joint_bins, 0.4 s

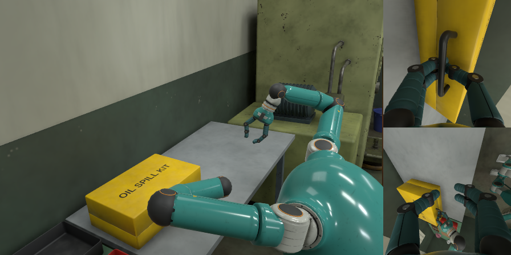R joints 122 116 -59 130 119 -81 -134, 392 -289 1086, 39 24 -89, -91 0 -40, 28, tips 0 -23 145, 12 22 147, -12 22 146. L joints 122 62 -95 137 32 -89 -68, 544 109 952, 87 0 -50, 50 1 87, 0, tips 0 -2 141, 12 -6 145, -12 -6 145. Torso joints 384. Base. Camera -75 895 1643, 52 -77 -37, -84 -53 -6

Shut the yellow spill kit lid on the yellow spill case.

128 128 128 128 128 128 128 56 128 128 128 128 128 128 128 128 128 127 127 127 128 125 126 129 0 128 132 131 128 125 131 128 125 130 128 128 128 128
